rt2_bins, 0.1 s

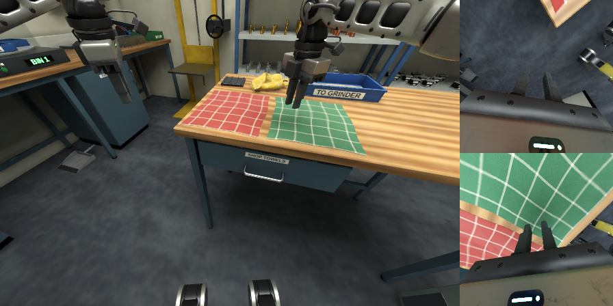R 557 -217 916, 0 0 -100, -91 -41 0, 21. L 526 244 961, 8 4 -100, -93 -35 -9, 29. Base. Head -3 43. Camera 122 -4 1120, 73 -4 -68, -5 -100 0

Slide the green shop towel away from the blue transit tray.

0 128 128 128 128 128 128 207 128 128 128 128 128 128 187 151 127 120 128 128
